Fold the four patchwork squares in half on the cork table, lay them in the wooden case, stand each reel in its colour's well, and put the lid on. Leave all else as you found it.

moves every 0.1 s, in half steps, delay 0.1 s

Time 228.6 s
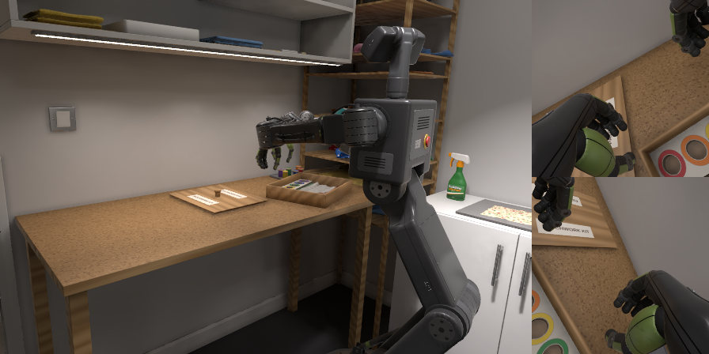C512 R521577696501600500400501505031t515524624i521570625m504570625r487570622l472572609e610558663 L507577651500600500586499449031t515476624i521430625m504430626r487430622l473428609e510532563

B530488545
B520492530
B508496513
hold
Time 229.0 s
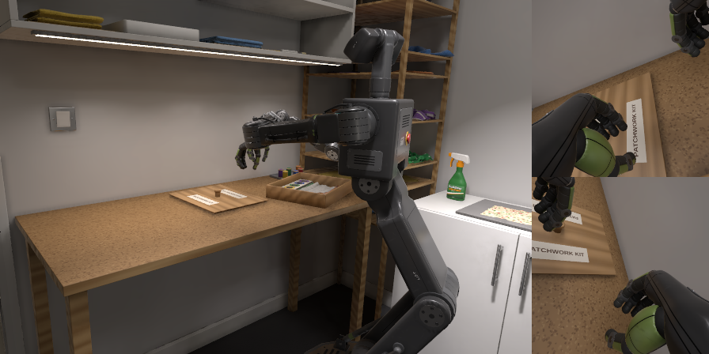C512 R497577694501600500400501492031t515524624i521570625m504570625r487570622l472572609e587558675 L488577648501600500592499460031t515476624i521430625m504430626r487430622l473428609e500532560

hold
hold
hold
hold
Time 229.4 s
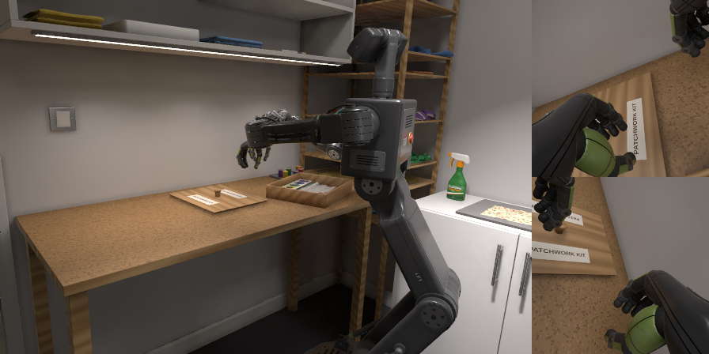C512 R499576693500600500400500493031t515524624i521570625m504570625r487570622l472572609e587558675 L490576647500600500592500460031t515476624i521430625m504430626r487430622l473428609e501532560

hold
hold
hold
hold
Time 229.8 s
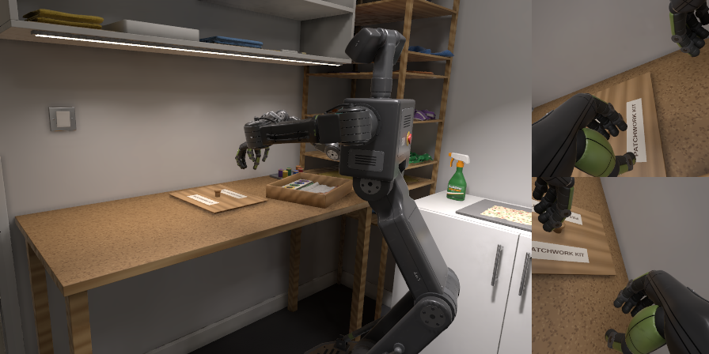C512 R498576694501600500400501493031t515524624i521570625m504570625r487570622l472572609e586558675 L490577648500600500592500460031t515476624i521430625m504430626r487430622l473428609e501532561

hold
Rt500497501i500504501m500502500
Rt500487503i501516503m501510502r500490495l501496499
Rt500475501i502524502m501523502r501476479l505478490
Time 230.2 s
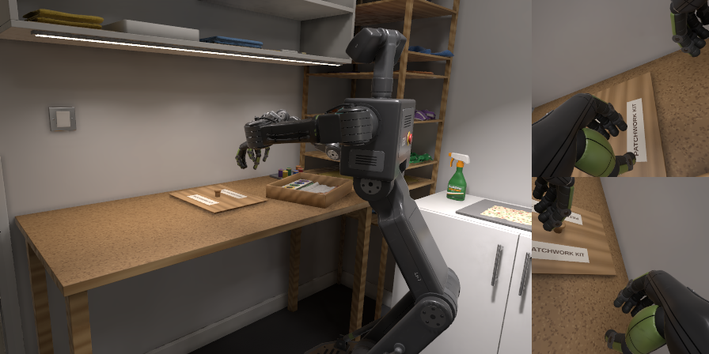C512 R498576694501600500400501493034t515522625i521572626m504571625r487570622l472572609e586558675 L490577648500600500592500460031t515476624i521430625m504430626r487430622l473428609e501532561

Rt500470499i502530498m502529501r502470458l507467472 L502498497
Rt500476496m502527498r503481453l506472456
Ri501512497r502493469l502488462
Rl500498480
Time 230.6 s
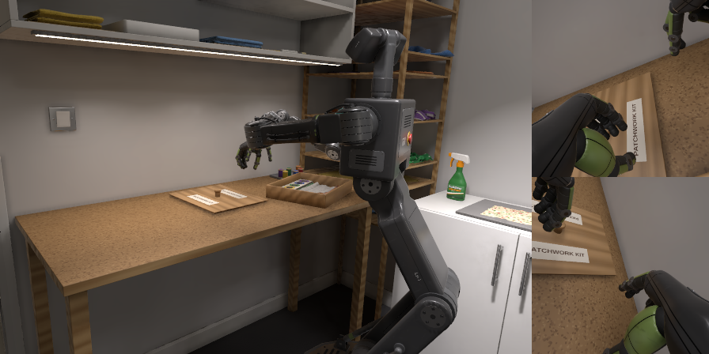C512 R498576694500600500400501493096t515492624i523604625m506602626r490539576l479537574e586558675 L490577648500600500592500460031t515476624i521430625m504430626r487430622l473428609e501532561

Rl500501493
Rr500501496l500501497
hold
hold
hold
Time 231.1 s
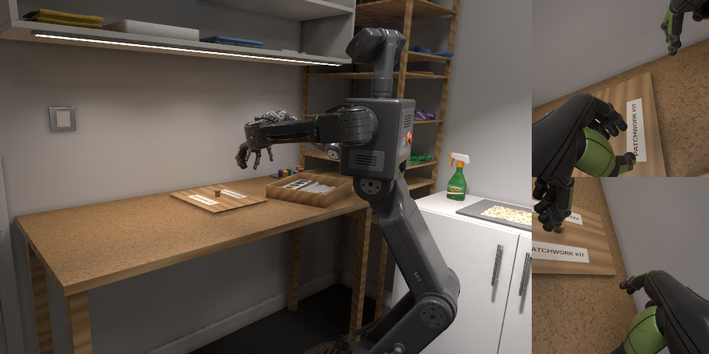C512 R498576694501600500400501493096t515488623i524606624m506607625r490540567l479539560e586558675 L490577648500600500592500460031t515476624i521430625m504430626r487430622l473428609e501532561

hold
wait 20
R512500507502506501500t500511502i500495501m500494500 L494498491
R527502522501514503500t500518502i500488501m500488500 L484498485
R539502532502522504500t500517501i500487500m500488500 L475498480
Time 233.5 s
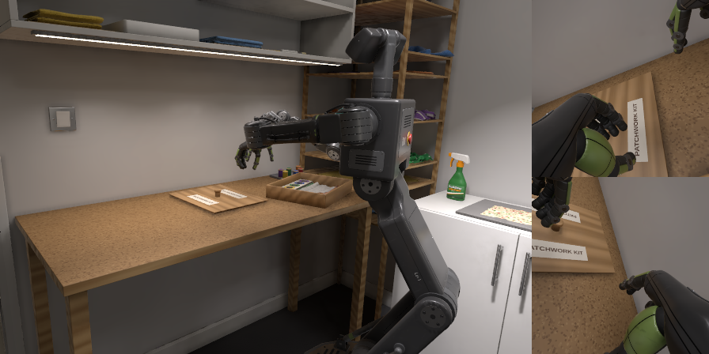C512 R500577695500600501400500496095t515493624i524603625m506604625r490540566l479539560e587559675 L488577647500600500592500460031t515476624i521430625m504430626r487430622l473428609e501532560

R548506540502528504500t500513500i500489500m500488500 L472498477
R552506542501530506500t500512500i500488500m500488500 L467498474
R552506542501530506500t500508500i500487500m500488500 L467498474
R550506544502528504500t500508500i500488500m500488500 L467498474
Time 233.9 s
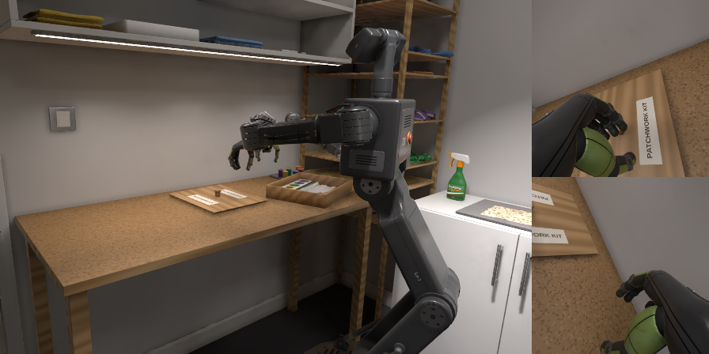C512 R510578705496600502402496517061t515511624i524586625m506588625r490540566l479539560e598562677 L481577642500600500592500460031t515476624i521430625m504430626r487430622l473428609e498533555

R550506544504528505500i500495500m500495500 L467500474
R550508544504530505500i500496500m500495500 L467500474
R550508544502530504500i500498500m500499500 L467498474
R550506544502528504500t501511498i500493499m500493499r500500498l500500498 L467498477
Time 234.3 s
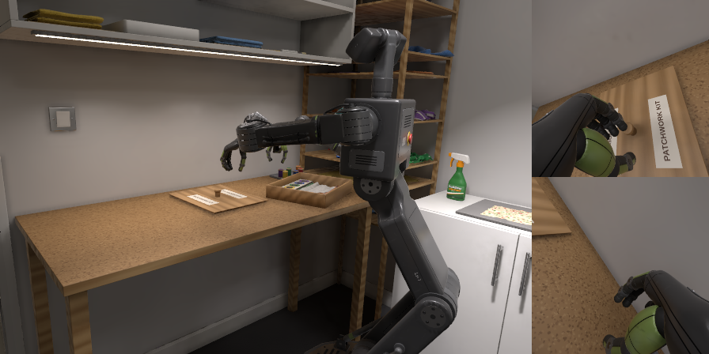C512 R520581715494600505408492539047t515517624i524577625m506579625r490540566l479539560e609565678 L474577637500600500592500460031t515476624i521430625m504430626r487430622l473428609e495533550

R552506542502528504500t501504500i500498500m500498500r500500499l501500500 L466500476e491494480
R552506542502530504500t501513498i499494499m500493499r500500497l500500498 L467500474500502500500
R550506544504530505500t500494501i500503501m500501501r500500501l500500501 L467498474
R550506544504528505500 L467498474
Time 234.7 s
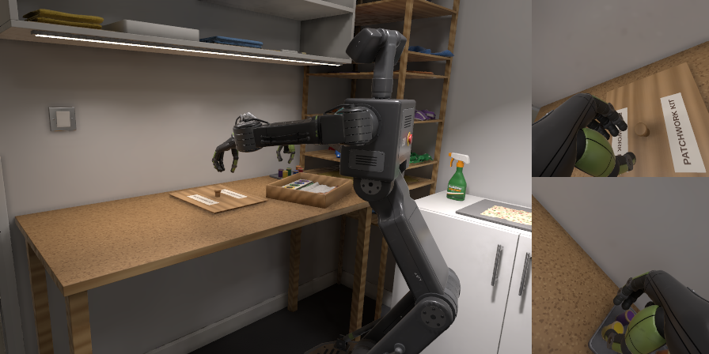C512 R532582726492599508419488558032t516526623i523572625m506574625r490540564l479539558e618567678 L466578633500600500591500459031t515476624i521430625m504430626r487430622l473428609e493532545

R552506542502528504500 L467498474
R549506543502530504500m500501500 L467498474
R547506542502528504500t500499500 L468498475
R539504532502522504500 L475498480
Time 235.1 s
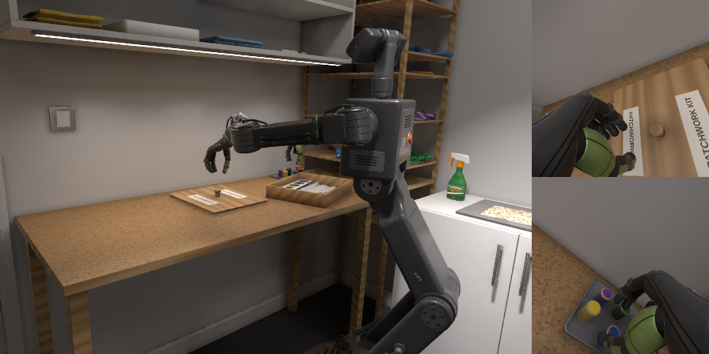C512 R542585736490599512435485574044t515517624i524576626m506576626r490540566l478539560e625568677 L459578628501600500591499459031t515476624i521430625m504430626r487430622l473428609e491533541

R528502520502516504500 L484498485
R514500509502508501500 L493498493
R504498500
hold
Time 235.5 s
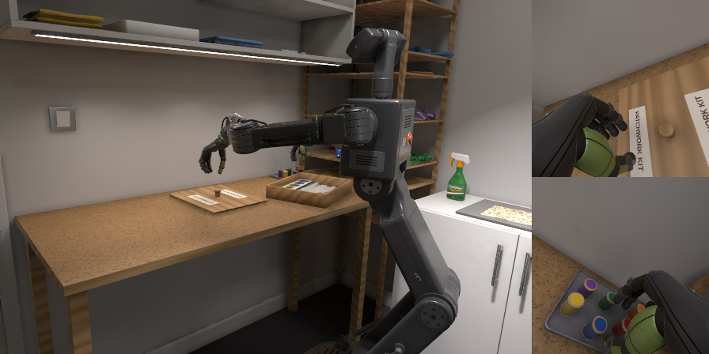C512 R547586740490599514442483580044t515518624i524576626m506576625r490540566l478539560e628569676 L455578626501600500591499459031t515476624i521430625m504430626r487430622l473428609e491533538

L502498497
R499498497
R499506497
R498518499
R497530501
R496538502
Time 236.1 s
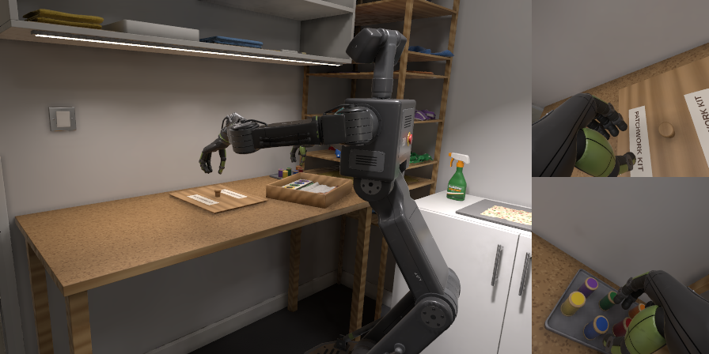C512 R547588741490599514442483580044t515518624i524576626m506576625r490540566l478539560e627569676 L456578626500600500591500459031t515476624i521430625m504430626r487430622l473428609e491533538

R496542502
R496540502
R497530501
R498518499
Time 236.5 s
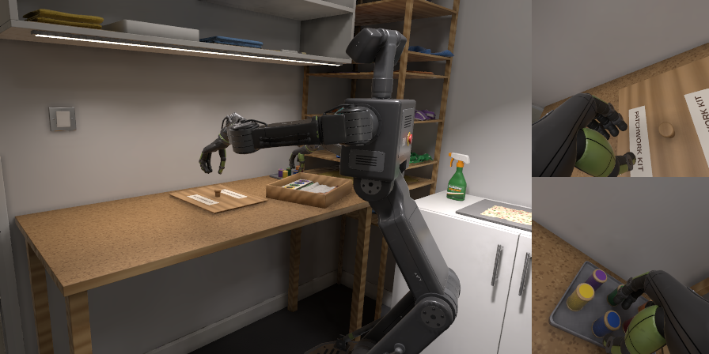C512 R546597742490599514442483580044t515518624i524576626m506576625r490540566l478539560e626572674 L456578626501600500591499459031t515476624i521430625m504430626r487430622l473428609e491533538

R501506498
hold
R501496498
hold
hold
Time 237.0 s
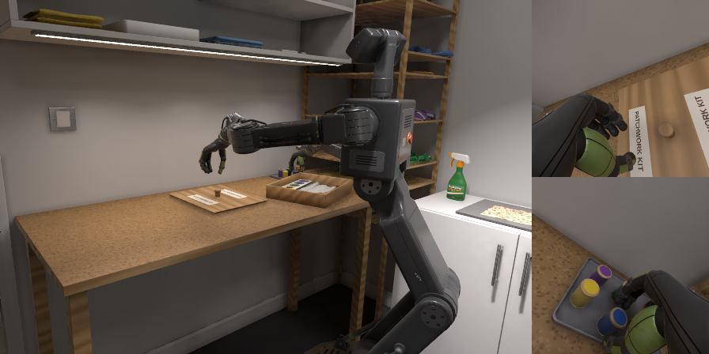C512 R546600742490599514442483580044t515518624i524576626m506576625r490540566l478539560e626573673 L456578626500600500591500459031t515476624i521430625m504430626r487430622l473428609e491533538

hold
Rt500505500i500494500m500495500
hold
Rt500505500i500493500m500495500
Rt500504500i500493500m500495500
Rt500504500i500493500m500495500
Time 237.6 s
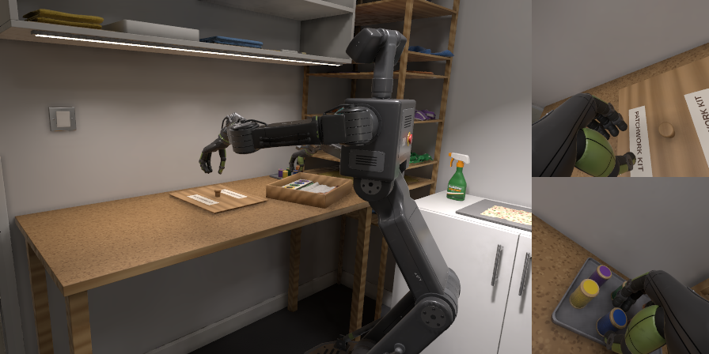C512 R545600742490599514442483580034t515522624i524570626m506571625r490540566l478539560e626573673 L456578626501600500591500459031t515476624i521430625m504430626r487430622l473428609e491533538

Rt500504500i500493500m500495500
Rt500504500i500493499m500495500
Rt500499500i500498499m500495500
Rm500495500
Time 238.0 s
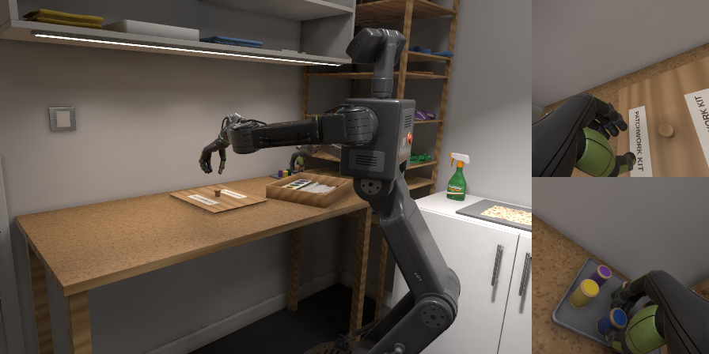C512 R545600742490598514442483580026t515524625i524564626m506565625r490540566l478539560e626573673 L456578626501600500591500459031t515476624i521430625m504430626r487430622l473428609e491533538

Rt500504499i499496499m500499499
Rt501512498i499494499m500498499r500500498l500500499
Rt501515497i499493499m500497498r500500497l501500497
hold
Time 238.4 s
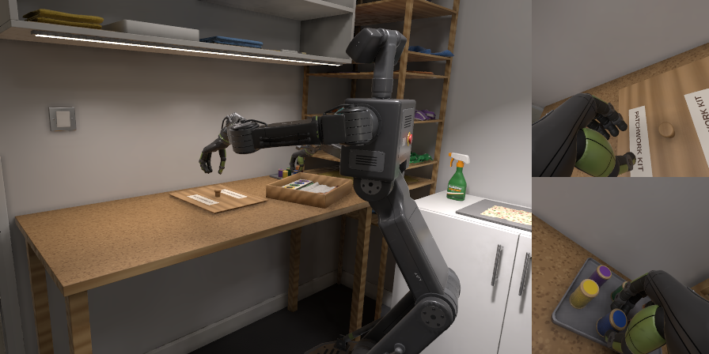C512 R545600742490599514442483580025t515524624i524563626m506563625r490540566l478539559e626573673 L456578626501600500591500459031t515476624i521430625m504430626r487430622l473428609e491533538

Rt501512497i499493498r500500497
Rr499500497l501500498
Rm500495498l500500498
Rr500500497l500500498
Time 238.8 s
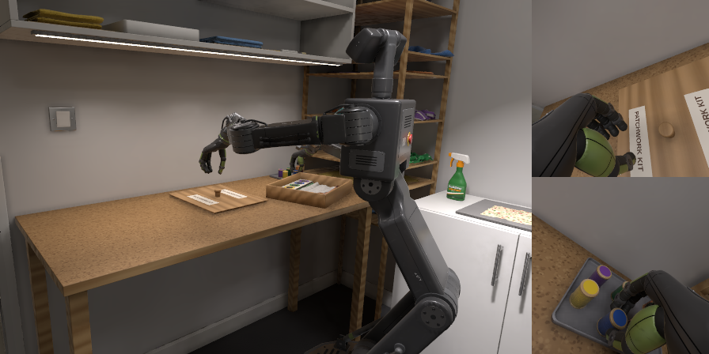C512 R545600742490599514442483580023t514525624i524563626m506564625r490540562l479539556e626573673 L456578626501600500591500459031t515476624i521430625m504430626r487430622l473428609e491533538

R502488497t502511498l500500498
R500470496r500501497l500501498
R499446497
R501428498r500501498l500501498
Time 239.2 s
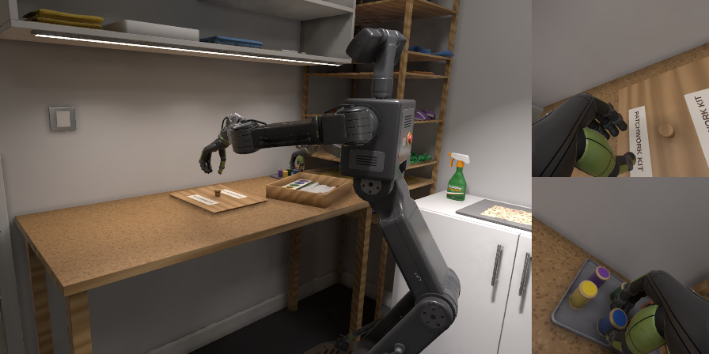C512 R546598742490599514442483580023t515525624i524563626m506563625r490540559l479540554e626572673 L456578626501600500591500459031t515476624i521430625m504430626r487430622l473428609e491533538

R502430482500498500500
R502444459500494500500r500501498l500501498
R502466440500488500500
R504486427500486500500t502513497i499493498r499501499l500501499
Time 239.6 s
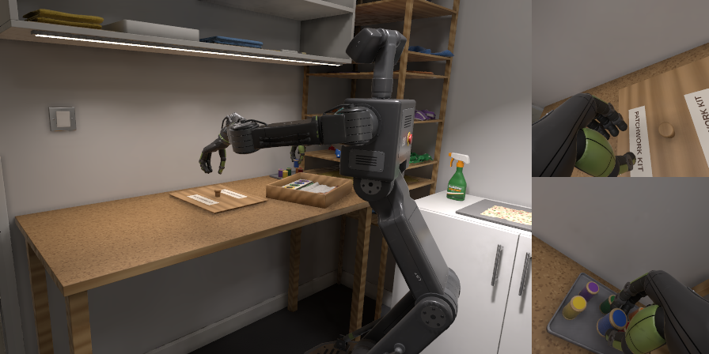C512 R546584738490598514441482579023t515525624i524563626m506563625r490541557l478541552e627569676 L455578626501600500591499459031t515476624i521430625m504430626r487430622l473428609e491533538

R504494422500486500500t502514497i499492498r499501499
R503498421500486500500t502515497m499495498
R502498418500484500500t502516496i498491497m499494498
R502498418500484500500r500501500
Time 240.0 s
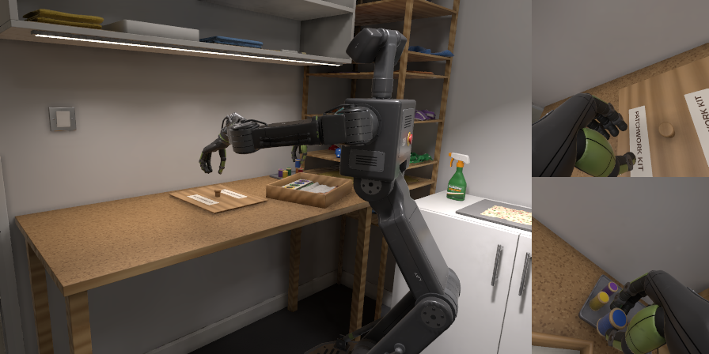C512 R546582722488598513433482572023t515525624i524563626m506563625r490542556l478542551e633571673 L456578625501600500591500459031t515476624i521430625m504430626r487430622l473428609e491533538

R503498421498486499500
R503498421498486499500
R503510431500486500500
R503536447500490500500
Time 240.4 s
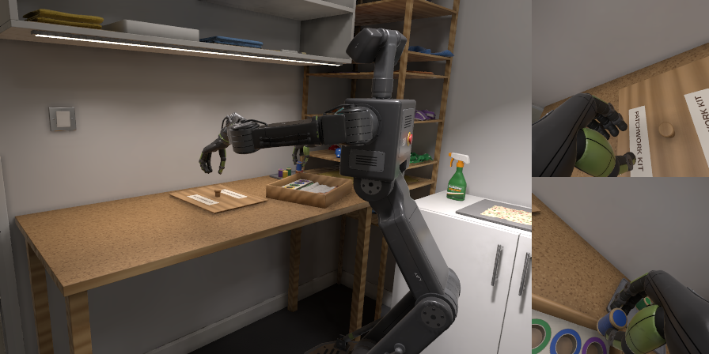C512 R546582705487598512425482563023t515525624i524563626m506563625r490543556l478542551e638574670 L456578626501600500591499459031t515476624i521430625m504430626r487430622l473428609e491533539

R501548468500494500500
R500542486
R500526496
R501510498
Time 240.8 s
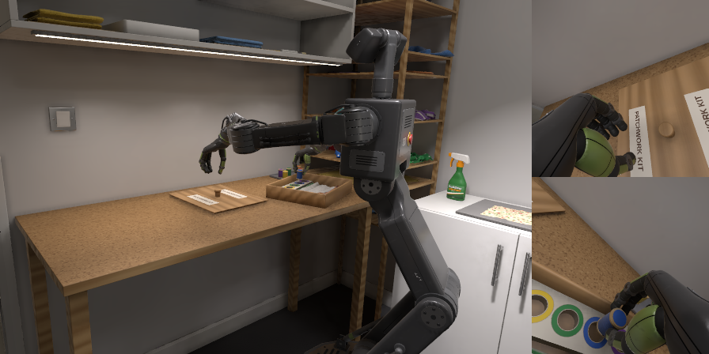C512 R547591697486598511422482559023t515525624i524563626m506563625r490543556l478542551e642578664 L456578626501600500591500459031t515476624i521430625m504430626r487430622l473428609e491533539

hold
hold
hold
R502500497
R502502497498500499500
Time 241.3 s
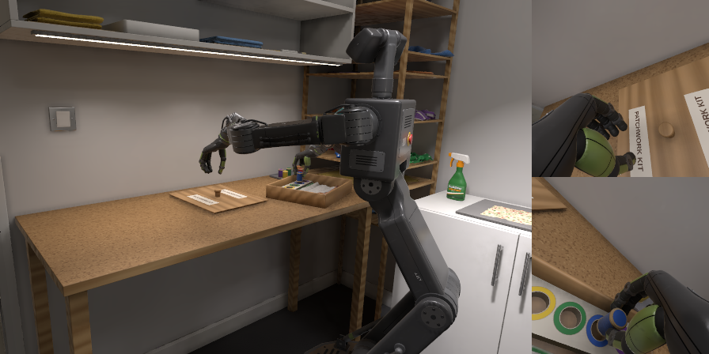C512 R547593697486598511422482559023t515525624i524563626m506563625r490543556l478542551e642578663 L456578626501600500591500459031t515476624i521430625m504430626r487430622l473428609e491533539

R500506496
R500508496
R500508496
R502508497
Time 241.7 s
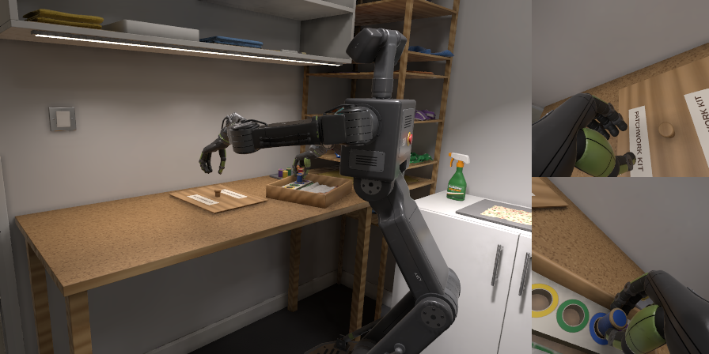C512 R547595697487599510421483560023t515525624i524563626m506563625r490543556l478542551e643579663 L456578626501600500591500459031t515476624i521430625m504430626r487430622l473428609e491533539

R502508497
R501498498
R501496498
hold
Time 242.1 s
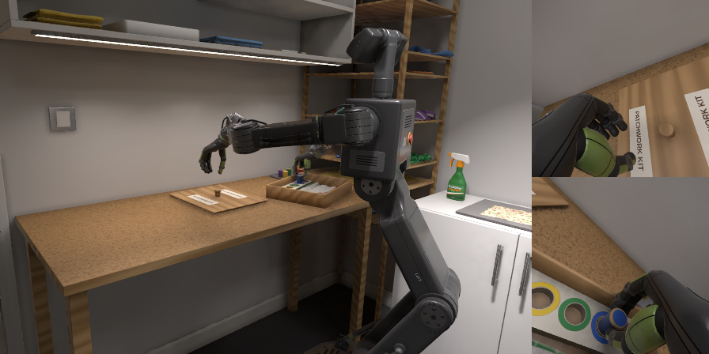C512 R547596697487599510421483560023t515525624i524563626m506563625r490543556l478542551e643579662 L456578625500600500591500459031t515476624i521430625m504430626r487430622l473428609e491533539

hold
hold
hold
hold
hold
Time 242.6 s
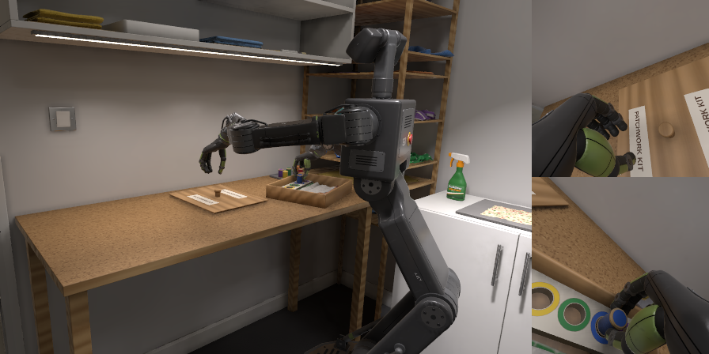C512 R547596697487599510421483560023t515525624i524563626m506563625r490543556l478542551e643579662 L456578626501600500591500459031t515476624i521430625m504430626r487430622l473428609e491533539

R500498496
R500500496
R500504496
R501506498
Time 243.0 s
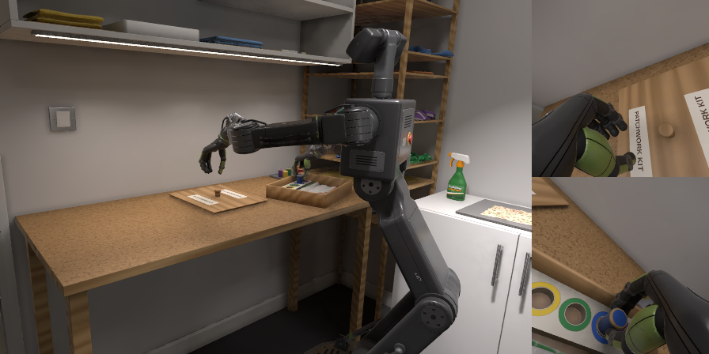C512 R547596696487599510421483560023t515525624i524563626m506563625r490543556l478542551e643579662 L456578626501600500591500459031t515476624i521430625m504430626r487430622l473428609e491533539

R501506498
R502506497
R500506496
R499504497
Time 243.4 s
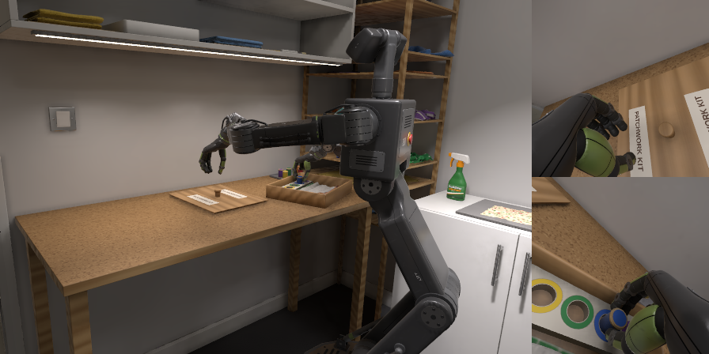C512 R547598696487599510421483560023t515525624i524563626m506563625r490543556l478542551e643579661 L456578626501600500591500459031t515476624i521430625m504430626r487430622l473428609e491533539

hold
hold
R501498498t501513497i499492498m501497499
Rt500506499i499496499m500498499
R502496497t500499500i500501500m500501500
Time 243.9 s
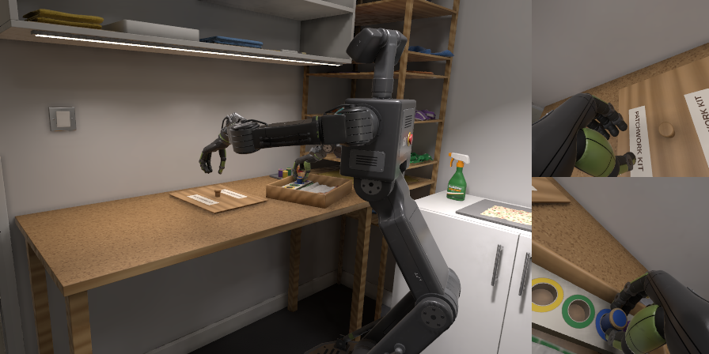C512 R547599696487599510422483560023t515525624i524563626m506563625r490543556l478542551e643580661 L456578625500600500591500459031t515476624i521430625m504430626r487430622l473428609e491533539

Rt500498500i500502500m499502500
R502494497t500496500i500504500m500504500
R502490497m500504500
R502488497t500498500
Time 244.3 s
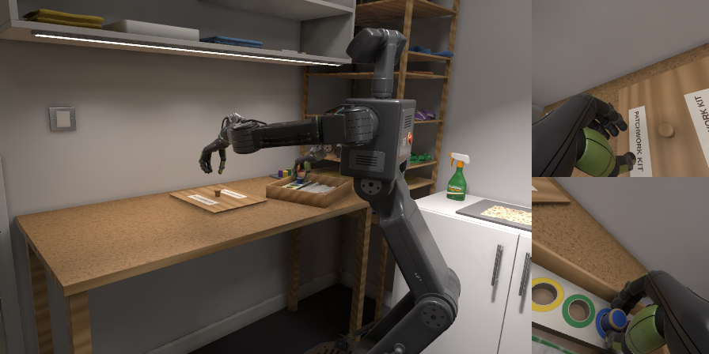C512 R547599696487599510421483560027t515522625i524565626m505564625r490543556l478542551e644580661 L456578626501600500591499459031t515476624i521430625m504430626r487430622l473428609e491533539

R501484498t500501500m500502500
R501480498t500502500i500503500m500502500r500499502l500499501
R501472498t500503500r500498506l501498505
R502468497m501502500r500499504l500499504
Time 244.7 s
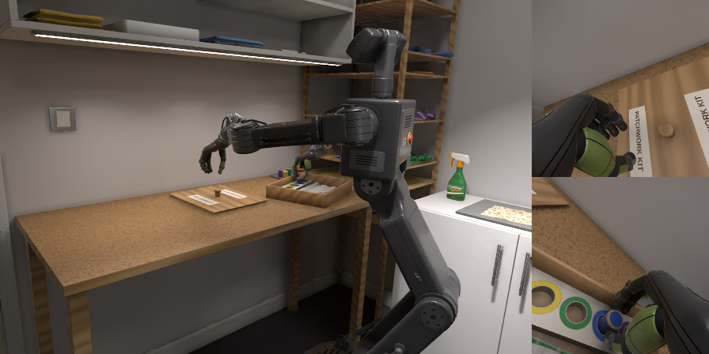C512 R547596696487599510421483560031t515522625i524568626m506568625r490543556l478542551e643579662 L456578626501600500591500459031t515476624i521430625m504430626r487430622l473428609e491533539

R502468497r500497504l501498504
R500472496r500498504l501499504
R499482497l501499504
hold
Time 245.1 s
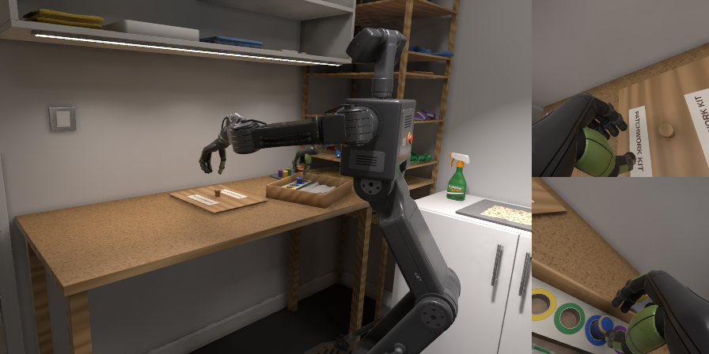C512 R547590696487599510421483560031t515523625i524570626m506569625r490540562l478539556e642577665 L456578626500600500591500459031t515476624i521430625m504430626r487430622l473428609e491533539

Rr500500502
Rl500500501
Rr500501501
Rr500501501e486520484
Re471538467
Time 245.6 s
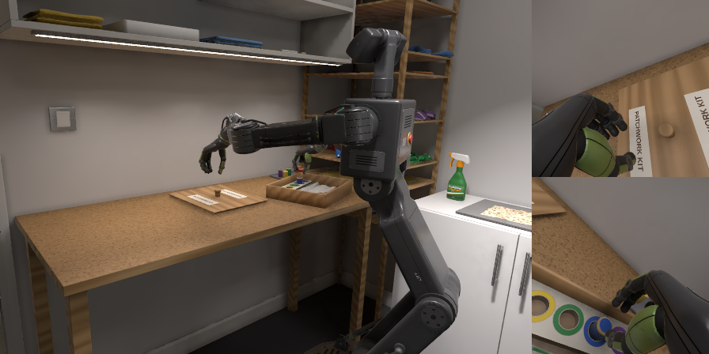C512 R547589696487599510421483560031t515524625i524570626m506570625r490540565l478539559e642577665 L456578626501600500591500459031t515476624i521430625m504430626r487430622l473428609e491533539

Re465542461
Re462538462
R503498499500502500500e466532467
Re481516481
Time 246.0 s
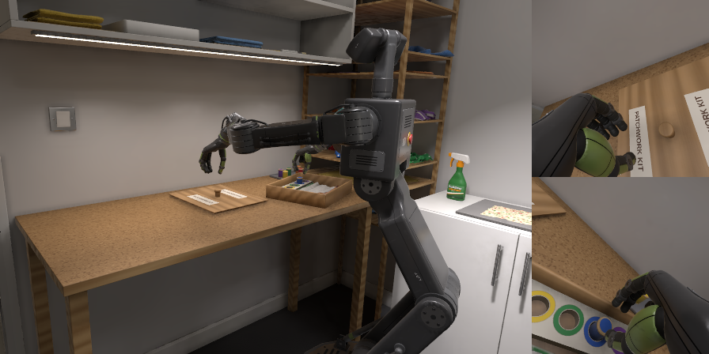C512 R547589696486599510421483559031t515524625i524570626m506570625r490540566l478539560e635585657 L455578626500600500591500459031t515476624i521430625m504430626r487430622l473428609e491533539

hold
hold
hold
hold
R502496511500504500500t500495499i500505499m500505500
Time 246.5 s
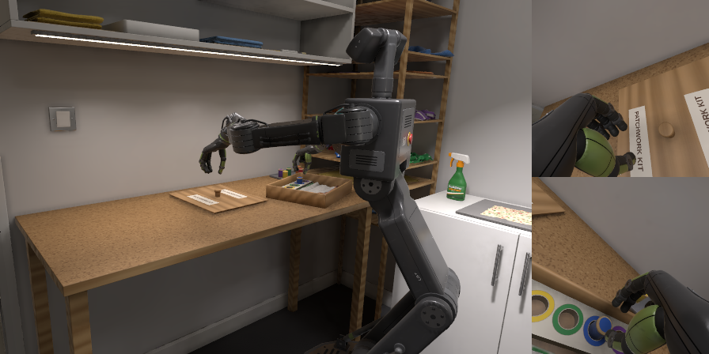C512 R547589696486599510422483560031t515524625i524570626m506570625r490540566l478539560e633587655 L456578626500600500591500459031t515476624i521430625m504430626r487430622l473428609e491533539

R504496531500508500500
R507496549500514500500t500496500
R508496562500518500500
R508494566502518501500
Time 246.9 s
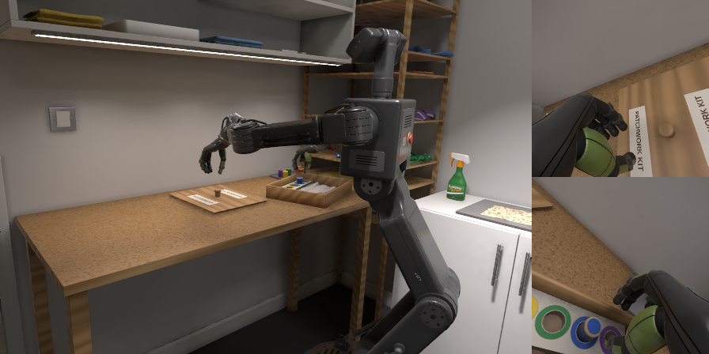C512 R548589703487599511426483565040t514519624i524574625m507574625r490540566l478539560e631586657 L456578625501600500591500459031t515476624i521430625m504430626r487430622l473428609e491533539

R508494566502518501500
R508494566502520501500
R509494565500520500500
R510496566501520498500
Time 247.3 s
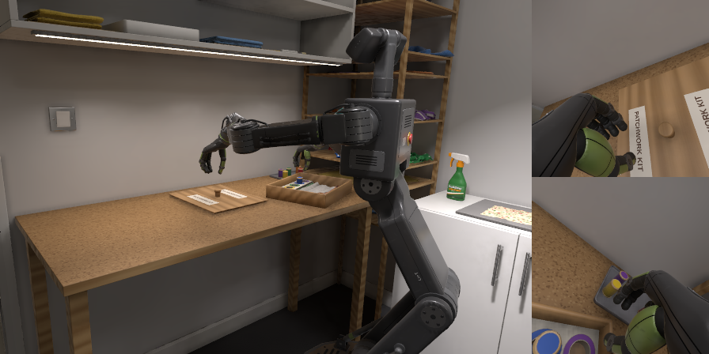C512 R549588719488599513436483575041t514519624i524575625m507574625r490540566l478539560e628584661 L456578626500600500591500459031t515476624i521430625m504430626r487430622l473428609e491533539

R508496566503518499500
R508494566502518501500
R508494566502520501500
R508494566502520501500
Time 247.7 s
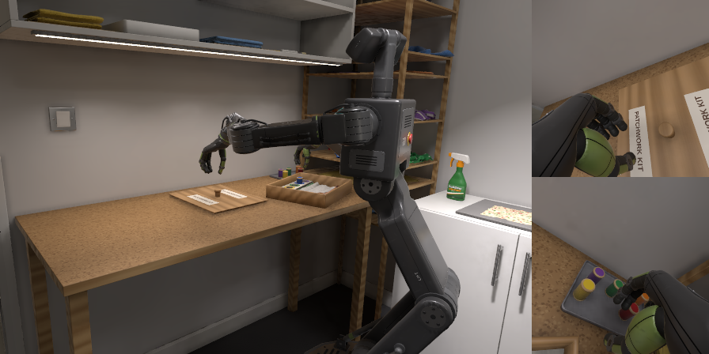C512 R551588734491599514447483583041t514519624i524575625m507574625r490540566l478539560e623580666 L456578626500600500591500459031t515476624i521430625m504430626r487430622l473428609e491533539

R509496565500518500500
R507502564501518498500
R506512558503518499500
R502534542502512501500
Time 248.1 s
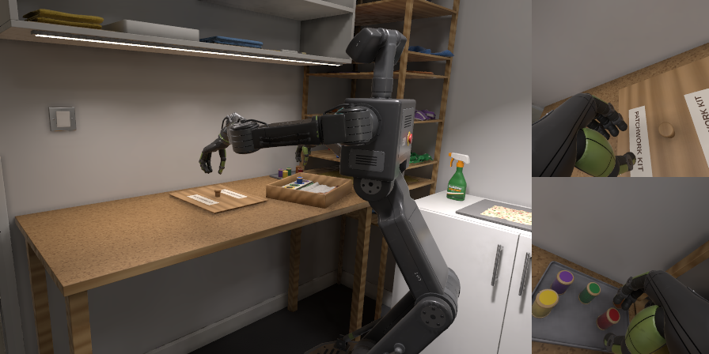C512 R553588750493599515460483590041t514519624i524575625m507574625r490540566l478539560e616575671 L456578626500600500591500459031t515476624i521430625m504430626r487430622l473428609e491533538

R499552521
R497548508
R499534502
R501516498
